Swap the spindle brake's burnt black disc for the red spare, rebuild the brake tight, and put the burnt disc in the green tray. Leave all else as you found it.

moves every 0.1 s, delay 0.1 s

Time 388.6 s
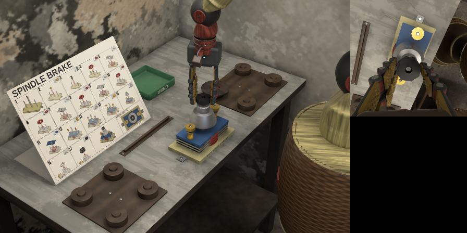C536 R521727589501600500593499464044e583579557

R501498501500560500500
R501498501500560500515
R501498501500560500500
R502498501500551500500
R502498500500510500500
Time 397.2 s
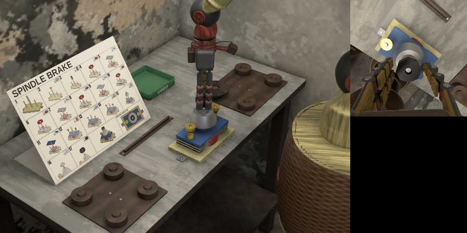C536 R521727589501600500486500599060e583580557

R501498500500442500500
R501498500500442501474
R501499500500441501500
R501499500500445500500
R501499500500466500500
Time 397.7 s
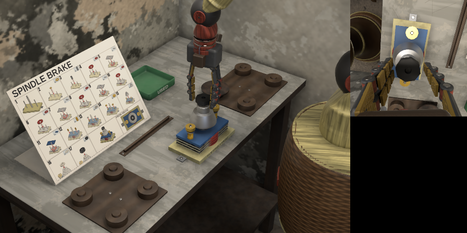C536 R521727589500600500406500535059e583580557

R501498500500488500500
R501498500500498500500
R500498500
hold
hold
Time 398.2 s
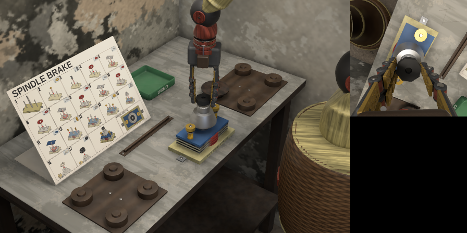C536 R521727589501600500401501515045e583580557

R500498500500525500500
R500498500500550500500
R500498500500560500500
R500498500501561500500
R500499500501561500500
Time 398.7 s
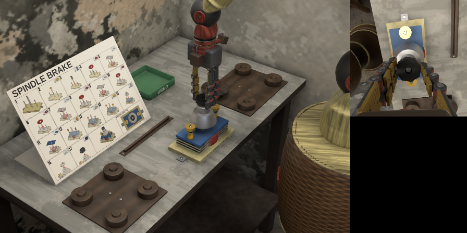C536 R521727589501600500433501574045e583580557

R500499500500561500500
R500499500500561501500
R500499500500561500500
R500499500500562500500
R500499500501562500500
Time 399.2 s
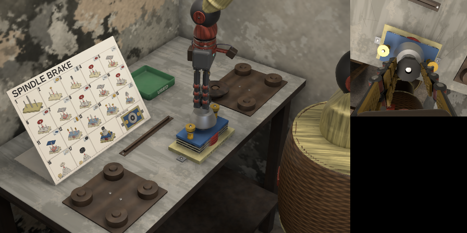C536 R521728589501600500536500593045e582580557

R500498500501561500500
R500498500501558500500
R500498500501546500500
R500498500501532500500
R500498501501524500500
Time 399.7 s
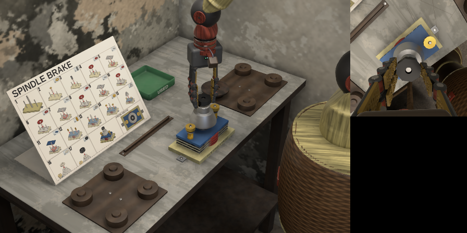C536 R521728589500600500598500519045e583580557

R500498501501522500500
R500498501500523500500
R500498501500523500500
R500498502500518500500
R501498503501512500500
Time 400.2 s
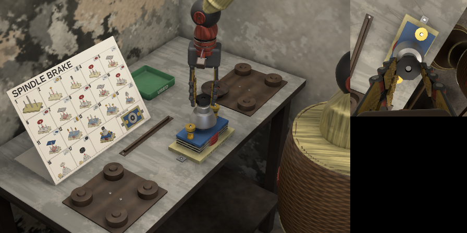C536 R521728588500600500599500485043e583580557

R501498504501510500500
R501498504500510500500
R502499501500499500500
hold
hold
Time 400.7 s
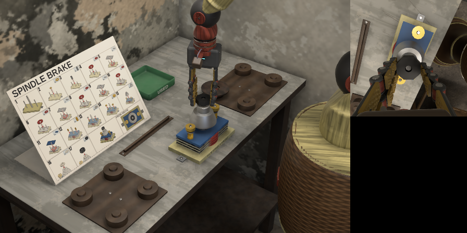C536 R521728588500600500597500477043e583580557

hold
hold
R501499501500500500500
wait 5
R501499500
hold
hold
R501499500500500500516
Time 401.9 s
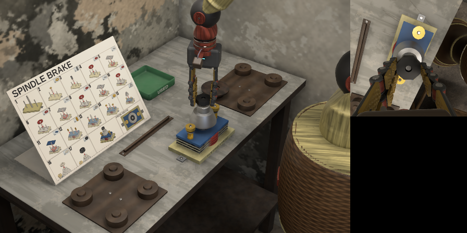C536 R521728588500600500597500477043e583580557

hold
hold
hold
hold
hold
hold
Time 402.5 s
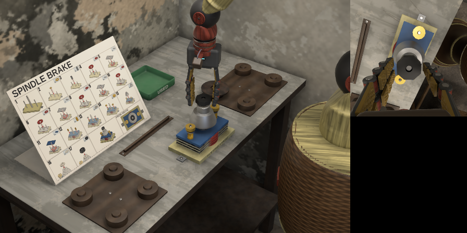C536 R521728588500600500597500477059e583580557

hold
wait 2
R501493500
R502487501500499500500
R502480504
R503479509500499500540
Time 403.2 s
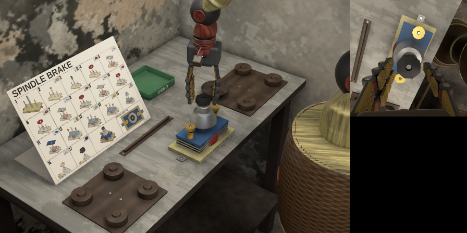C536 R521725588500600500597499478059e584579556

R505488520500498500540
R508501531500495500540
R509513540500494500540
R511519546500493500540
R512522548501493500540
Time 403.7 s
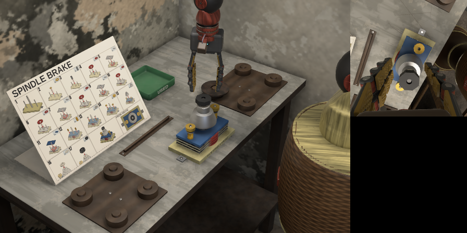C536 R524724603500600499599500485071e583580564

R512522548501493500537
R512522547501493500500
R512522547501493500500
R512522547502493500500
R511522547502493500500
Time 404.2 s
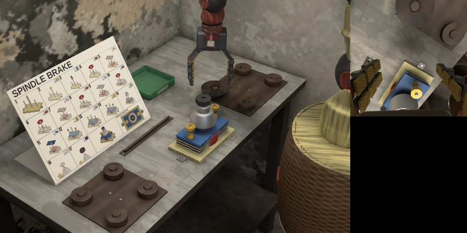C536 R528735626500600498600500497110e578588578

R511522546502492500500
R510522544502491500500
R509522538502494500500
R508521530501497500500
R505517517
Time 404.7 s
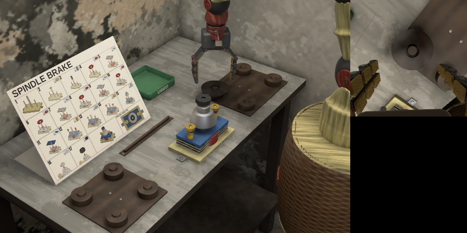C536 R533748650500600499599500510112e575600596

R502511506
R501505500
hold
hold
hold
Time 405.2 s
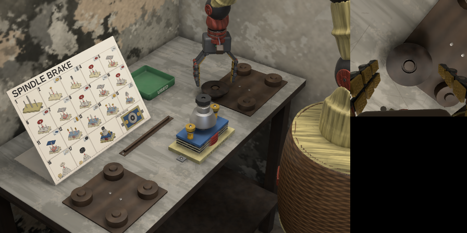C536 R534754655501600499599500511112e573604600

hold
hold
R500498498
hold
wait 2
R501503499
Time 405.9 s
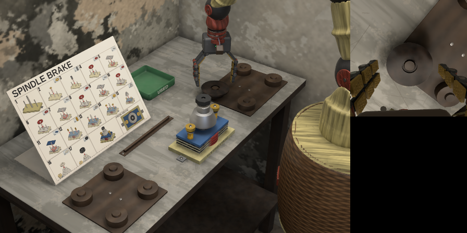C536 R534754655500600500599500511112e573604600

R501508498
R501511498
R501509498
R501505498
hold
